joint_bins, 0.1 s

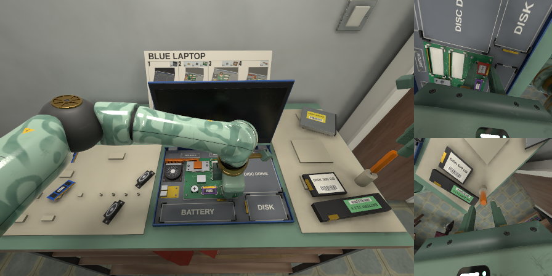R joints 67 78 -48 102 133 -130 11, 423 -474 181, 0 -1 -100, 84 -55 0, 34. L joints 89 1 -102 91 109 -93 31, 395 -64 27, 0 0 -100, -100 -2 0, 26. Torso joints 323. Base. Head -1 47. Camera 151 -1 508, 68 -1 -73, -1 -100 0

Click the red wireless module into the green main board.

128 128 128 128 128 128 128 79 129 129 128 130 129 127 129 0 128 128 128 128 128 128
